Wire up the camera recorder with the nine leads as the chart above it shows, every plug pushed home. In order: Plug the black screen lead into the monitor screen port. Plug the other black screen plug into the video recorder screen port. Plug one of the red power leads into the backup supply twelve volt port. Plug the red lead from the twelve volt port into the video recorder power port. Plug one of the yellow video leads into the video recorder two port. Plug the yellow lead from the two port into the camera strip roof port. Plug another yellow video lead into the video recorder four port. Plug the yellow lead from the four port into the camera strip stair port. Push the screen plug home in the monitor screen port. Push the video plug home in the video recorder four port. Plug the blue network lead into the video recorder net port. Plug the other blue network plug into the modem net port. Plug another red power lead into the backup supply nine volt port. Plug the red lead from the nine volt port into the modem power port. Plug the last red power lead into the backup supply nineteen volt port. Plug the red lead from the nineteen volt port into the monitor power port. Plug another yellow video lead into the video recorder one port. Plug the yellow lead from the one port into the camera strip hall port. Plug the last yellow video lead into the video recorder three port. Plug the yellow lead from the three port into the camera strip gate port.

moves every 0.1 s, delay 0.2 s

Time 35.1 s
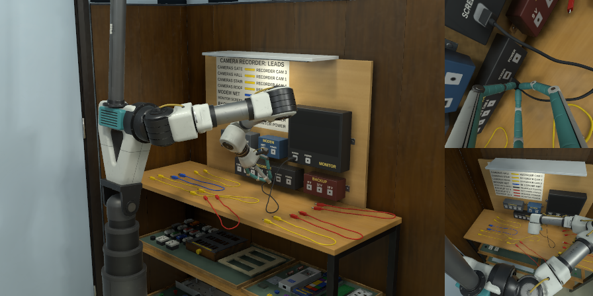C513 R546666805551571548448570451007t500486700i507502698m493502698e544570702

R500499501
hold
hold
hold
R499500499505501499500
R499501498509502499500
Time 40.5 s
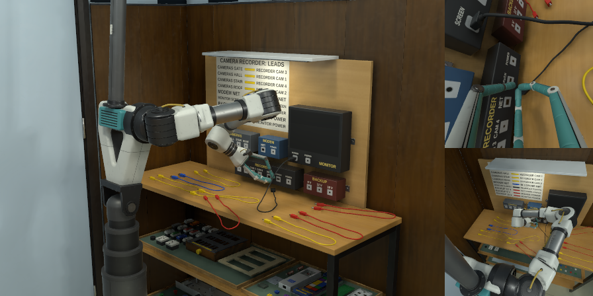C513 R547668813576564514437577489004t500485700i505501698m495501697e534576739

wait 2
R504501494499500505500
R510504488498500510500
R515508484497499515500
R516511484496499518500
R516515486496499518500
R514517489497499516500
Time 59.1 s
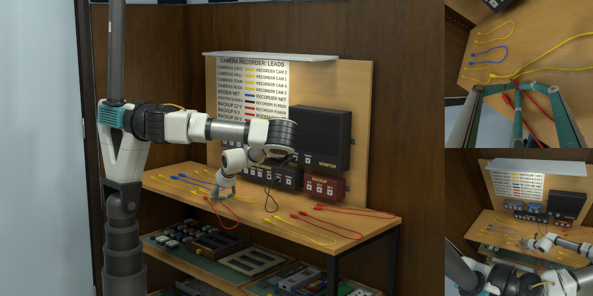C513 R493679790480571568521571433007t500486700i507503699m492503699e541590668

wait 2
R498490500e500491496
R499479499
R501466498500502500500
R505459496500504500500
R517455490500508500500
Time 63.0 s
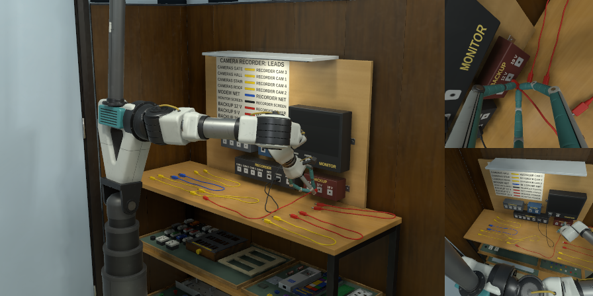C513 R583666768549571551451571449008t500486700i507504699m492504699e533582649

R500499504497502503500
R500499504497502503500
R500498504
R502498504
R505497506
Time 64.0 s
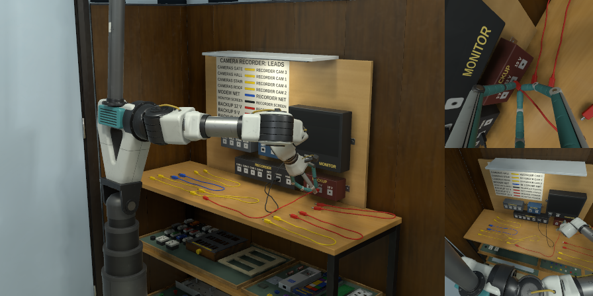C513 R587665771551572548448570451014t500486700i507511699m492510699e536581655

R508497508501500499500i492491497m508492497
Ri493492498
R505496506m507493498
hold
hold
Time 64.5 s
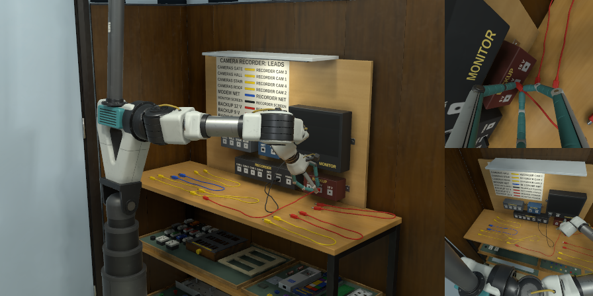C513 R588664772551572547447570451017t500486700i508514700m492513699e537581656

hold
R501499503i496495499m503495499
R498501500i500499500m500499500
R495502497i501500500m499500500
R492501494i499500500
R487495489i499501500
R481485483501499500500
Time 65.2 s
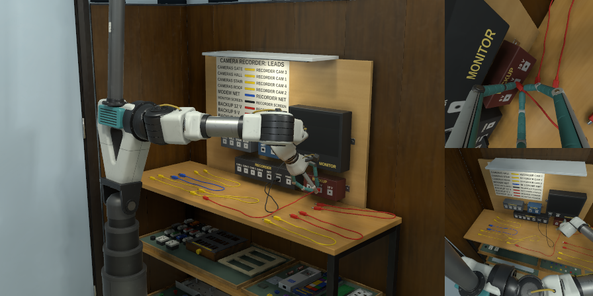C513 R588665772552571548448571452018t500486700i510514700m491514700e537581655

R475476477501495500500
R470471471500491500500i502496500m499496500
R466466466500485499500i503494500m498495500
R462465465500480500500i502494500m498495500
R458468469500477500500m499497500
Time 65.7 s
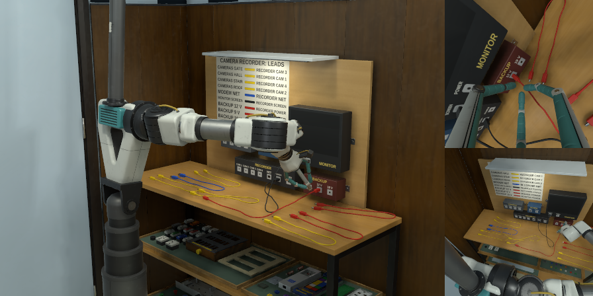C513 R577656761547571553453571447016t500486700i510511700m490511700e527584638

R454475477500476500500i500498500m499498500e457520458
R452484488500476500500e467518470
R450492497501476500500m500499500
R451498504501476500500
R452503508500476500500
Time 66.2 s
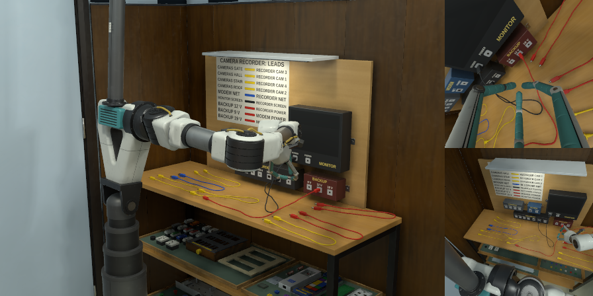C513 R556646753526571566475571434015t500486700i511507700m488507700e510591620

R453505511500476500500
R454507514500475500500
R454509516500476501500
R455510517500476501500
R454511518500476500500
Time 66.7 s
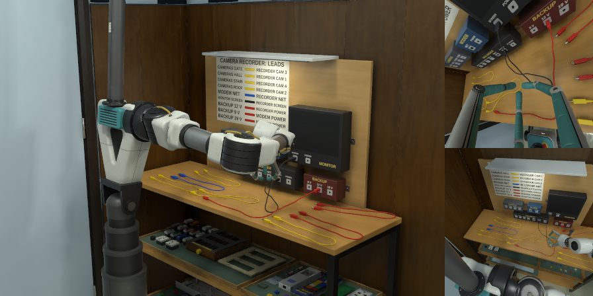C513 R533649758501571571500571429014t500486700i511507700m488507700e511591621

R453512519500476500500
R451513521500476500500
R449515523500476500500
R447517524500477500500
R446519525501479500500
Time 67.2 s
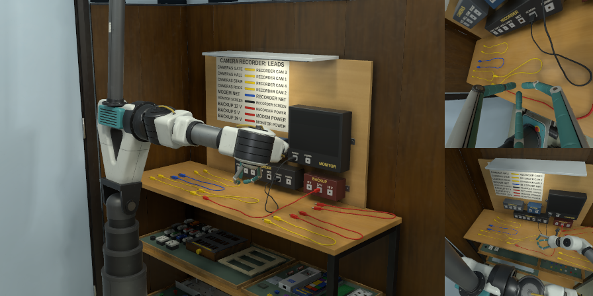C513 R511655766475571566526571434014t500486700i511507700m488507700e522587632

R450522524501484500500
R457524522500490500500e524500538
R469524518500495500500e518502532
R480523514
R489518509
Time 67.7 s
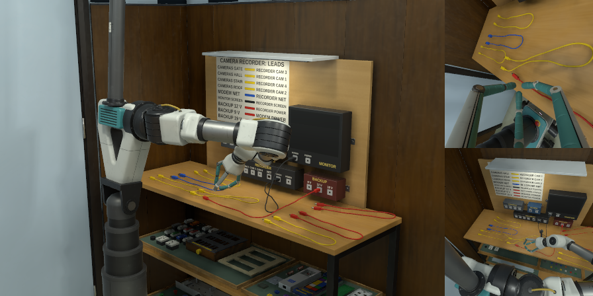C513 R492664775461571559540571441014t500486700i511507700m488507700e533586647

R494512506
R497505503
R498502502e499506498
hold
hold
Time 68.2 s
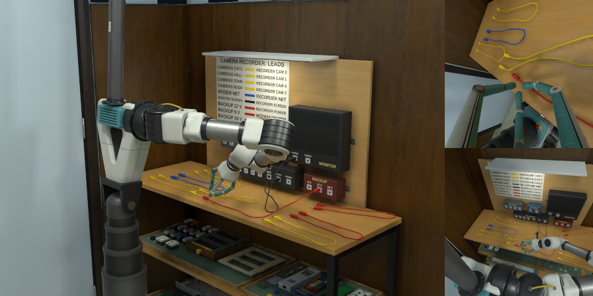C513 R488670779460570559540571442014t500486700i511507700m488507700e537587656

hold
hold
R493503508500501500500
R488508516
R485514522499502500500
R486516522
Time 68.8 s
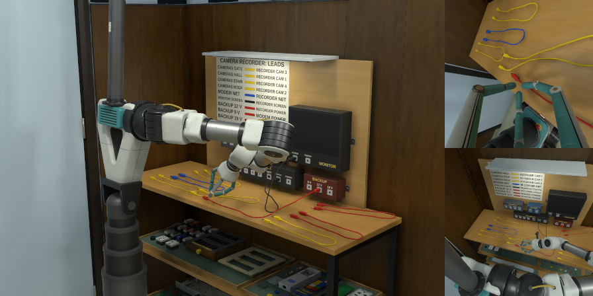C513 R488671779461570559540571442014t500486700i511507700m488507700e537588656

R488516516
R492514510500501500500
R495508505
Ri501500500
Ri502502500
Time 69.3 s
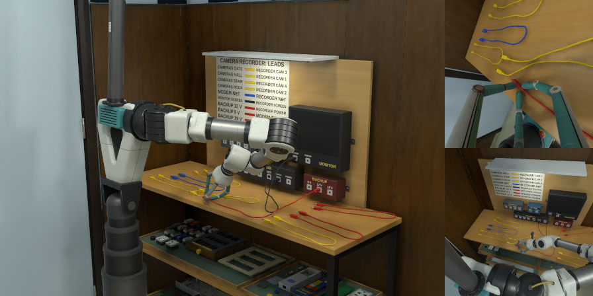C513 R483678787462571559538571440013t500486700i511505699m489506699e542590670

Rm499503501
Ri502504501
Ri489495497m512495497
Ri488496497m513496496
Ri490497498m510497497
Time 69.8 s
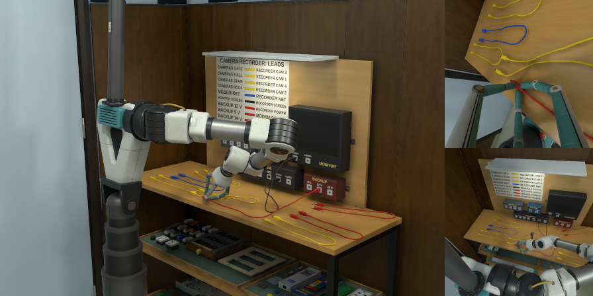C513 R483679788462571560538571440010t500486700i509504698m491504699e542590671

Ri491500498m509499497
hold
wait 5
R498490500
R498479500e498491493
R499466500500503500500e497483488
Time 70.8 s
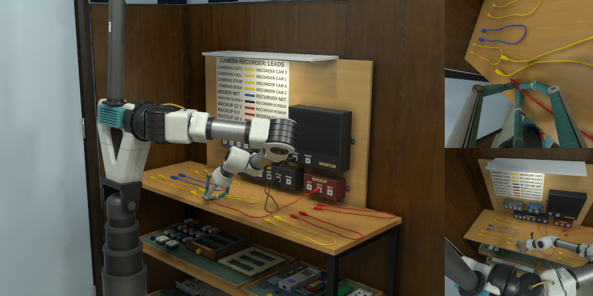C513 R483679788462571559538571440007t500486700i508502699m493502698e542590670

R502458498500507500500e495478481
R512453494500513500500
R522453489500518500500
R530457486500522500500
R533462485500523500500
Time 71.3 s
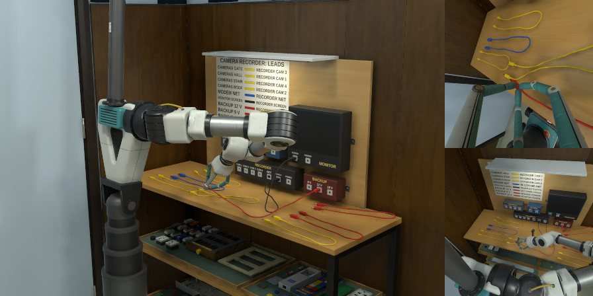C513 R486663787468571563531571437007t500486700i508503699m493502698e539581661

R535468485499523500500
R535472486499523500500
R535475486500523499500
R535477487500523499500
R536480488500523499500
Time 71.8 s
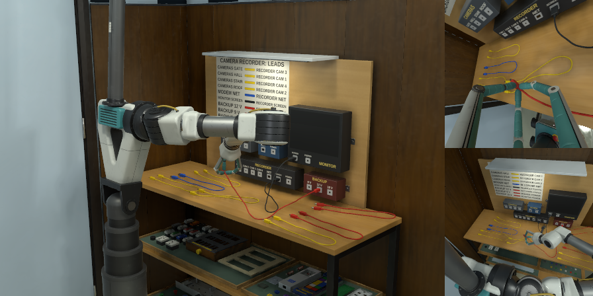C513 R503648780492571570507571430007t500486700i508503699m493502698e531579644

R537483491499523500500
R539488494499523500500
R541495497500524500500e501494504
R540506503500524499500e508489514
R537517509500524499500
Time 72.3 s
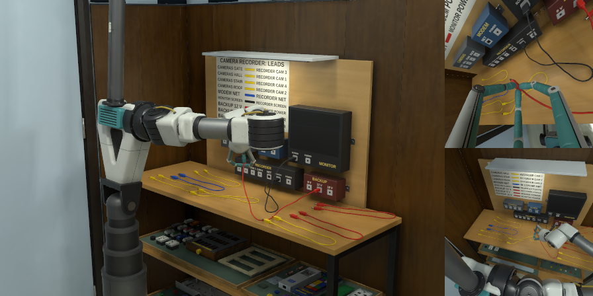C513 R520641776514571569485571431007t500486700i508503699m493502698e528580640

R532528516499523499500
R528536521499523500500
R525541526500523500500
R525542530500522500500
R526537531500517499500e519506561
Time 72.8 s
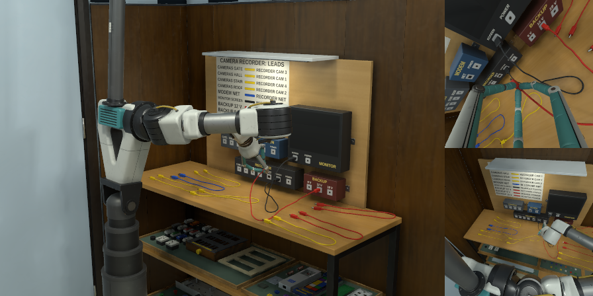C513 R540651780539571558460570441007t500486700i508503699m493502698e538574661

R526528529500511499500e512508545
R524517524e506505529
R520509520e503504518
R515503514e501500511
R508500509e501499504
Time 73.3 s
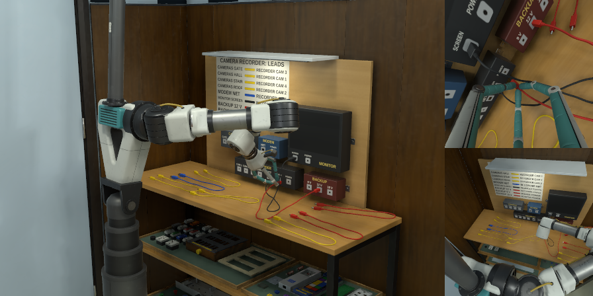C513 R551665792550571549449570450007t500486700i508503699m493502698e543576680

R504499505e500501502
hold
hold
hold
hold
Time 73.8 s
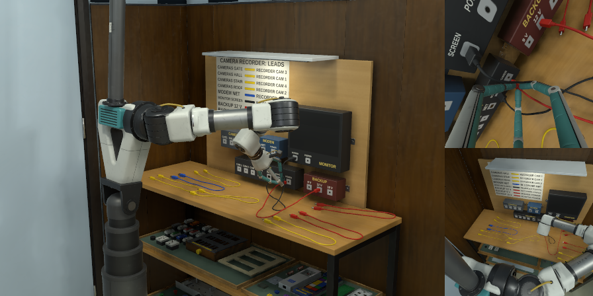C513 R556666796550571549449570450007t500486700i508503699m493502698e544576683

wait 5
R500498502499501501500
R501498504498502503500
hold
R500499503498501502500
R502498504
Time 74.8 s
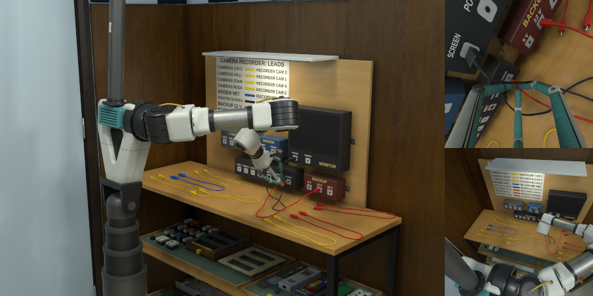C513 R557666797549573547447568450007t500486700i508503699m493502698e544576685

R506498507
R509496510502500498500
R511495511503500496500
R511493511503500496500
R512494512i491493497m509493496
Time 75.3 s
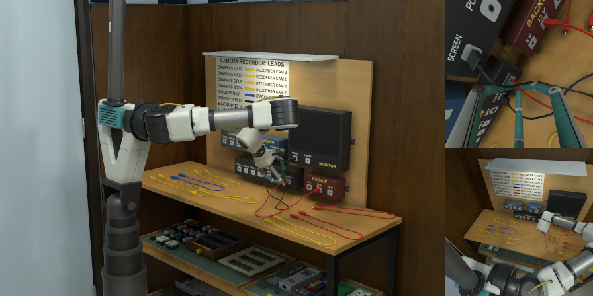C513 R559665799550572547447569451010t500486700i508507699m493507699e544576687

R511495511i492490497m509489496
Ri491491497m508492497
hold
Ri493493498
hold
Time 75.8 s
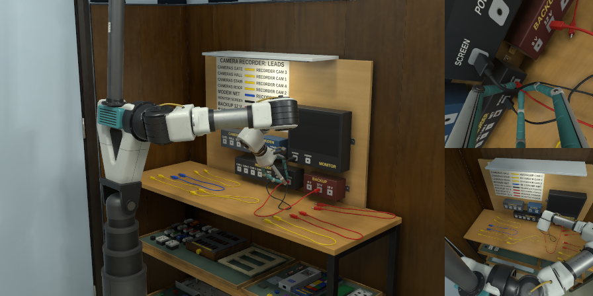C513 R561664801551572548448570451016t500486700i508513699m492512699e544576688

hold
hold
R502500502i503494500m496495501
R499501499m495494501e500499496
R496502496i503492500
R492500493i503491499m497494500
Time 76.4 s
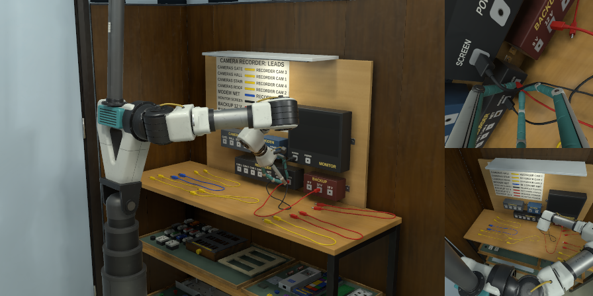C513 R561665801551571548448570451017t500486700i511512700m489510700e544576688

R485493487i501494499m500498500
R480486483500499500500i500498500m501500500
R474482476500495500500i499502500m502502500
R469483469500489500500i499503500e491497453
R464485464500483500500i499502500e486498441
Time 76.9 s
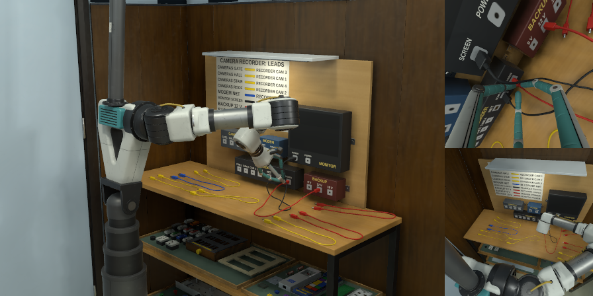C513 R555662795551571549449571451014t500486700i513505699m488506700e544575682

R462489462500479500500e481502433
R463491463500477500500
R465493465500477500500
R467494467500477500500
R467495470500476500500
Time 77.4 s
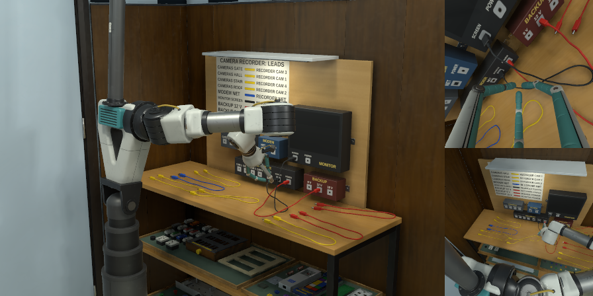C513 R540657781536571561464571439014t500486700i512507699m488507700e538575660

R467496474500476500500
R466496479500476500500
R465497485500476500500
R463498491501476500500
R462499498501476500500
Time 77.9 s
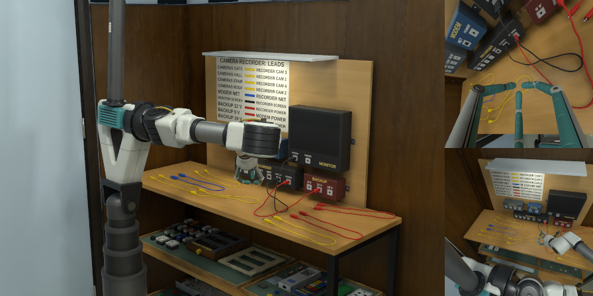C513 R523655769510571570491570430014t500486700i512507699m488507700e522586632

R462500506501476500500
R464501514500476500500
R465503521500476500500
R467503527500476500500
R468504531500477500500e530494546
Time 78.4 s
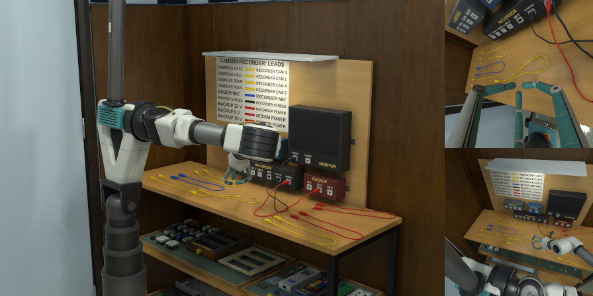C513 R507656770487571570514571431014t500486700i512507699m488507700e523586632

R469504535500477500500e530498552
R468505539500477500500e529502558
R469507544501477500500e527505565
R471510547501478500500e524506568
R483515546501483500500
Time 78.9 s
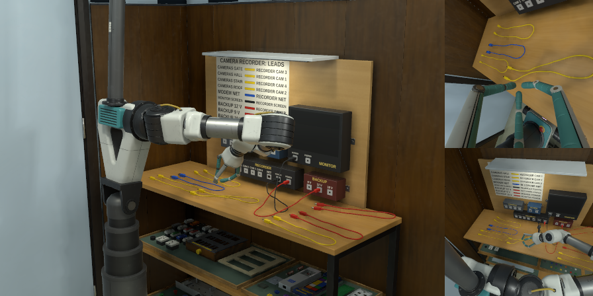C513 R491659786461571559540570441014t500486700i512507699m488507700e539583661

R495518541500489500500
R499521530500494500500
R497521520501498500500
R495517511
R495511506
